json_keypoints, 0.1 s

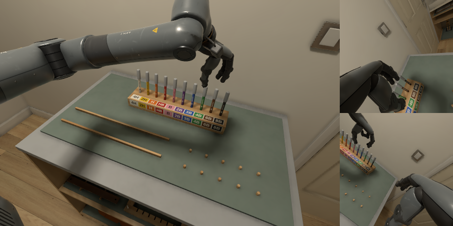R 564 -279 333, 0 1 -100, 92 38 0, 96, tips 17 -13 122, 29 106 123, 6 107 125, -18 107 121. L 644 62 277, 6 4 -100, -96 26 -5, 47, tips 16 -15 123, 26 -79 125, 6 -78 125, -13 -40 67. Base. Camera 209 -131 562, 56 46 -69, 66 -75 4
{"right": {"points": [564.4, -279.8, 452.8, 510.9, -301.2, 332.6, 618.1, -256.8, 333.0], "thumb": [16.8, -12.7, 121.9], "index": [29.1, 106.0, 123.5], "middle": [5.6, 107.0, 124.6], "ring": [-18.0, 106.8, 121.1]}, "left": {"points": [636.4, 57.6, 396.3, 611.3, 70.8, 275.0, 676.1, 53.2, 278.3], "thumb": [15.7, -14.7, 123.0], "index": [26.4, -78.6, 125.5], "middle": [5.6, -78.3, 124.9], "ring": [-13.1, -40.3, 66.8]}, "base": [0.0, 0.0, 0.000]}

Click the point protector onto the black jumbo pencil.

{"right": {"points": [564.6, -279.8, 452.5, 511.2, -301.3, 332.3, 618.3, -256.9, 332.7]}, "left": {"points": [625.5, 58.3, 400.4, 599.8, 71.5, 279.4, 663.1, 54.3, 281.8], "thumb": [16.3, -15.5, 123.5], "index": [26.4, -77.9, 124.4], "middle": [5.6, -77.9, 124.8], "ring": [-13.3, -40.1, 66.5]}, "base": [0.0, 0.0, -0.001]}
